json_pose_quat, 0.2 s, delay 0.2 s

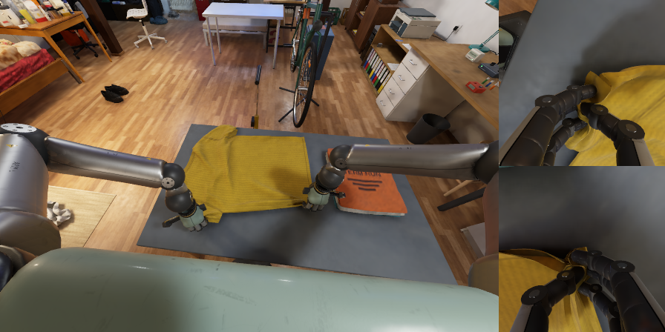R 438 -231 30, -1 1 -100, -100 0 1, 0, tips 0 -6 144, 23 -3 143, 0 12 147, -23 -2 145. L 317 231 33, 1 0 -100, 87 49 1, 0, tips 0 7 143, 23 8 143, 0 -11 148, -23 3 144. Base. Head 5 55. Camera 127 6 734, 57 5 -82, 9 -100 0
{"right": {"position": [0.438, -0.231, 0.030], "rotation": [0.000, 0.707, -0.707, -0.004], "gripper": 0.000, "thumb": [0.000, -0.006, 0.144], "index": [0.023, -0.003, 0.143], "middle": [0.000, 0.012, 0.147], "ring": [-0.023, -0.002, 0.145]}, "left": {"position": [0.317, 0.231, 0.033], "rotation": [0.004, 0.507, 0.862, 0.003], "gripper": 0.000, "thumb": [0.000, 0.007, 0.143], "index": [0.023, 0.008, 0.143], "middle": [0.000, -0.011, 0.148], "ring": [-0.023, 0.003, 0.144]}, "base": [0.000, 0.000, 0.000], "head": [0.088, 0.958]}

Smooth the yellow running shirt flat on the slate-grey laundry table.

{"right": {"position": [0.439, -0.231, 0.029], "thumb": [0.000, 0.008, 0.136], "index": [0.023, -0.004, 0.142], "middle": [0.000, 0.000, 0.143], "ring": [-0.023, -0.006, 0.142]}, "left": {"position": [0.319, 0.231, 0.032], "thumb": [0.000, -0.006, 0.136], "index": [0.023, 0.009, 0.142], "middle": [0.000, 0.003, 0.142], "ring": [-0.023, 0.006, 0.143]}, "base": [-0.006, 0.000, 0.000]}
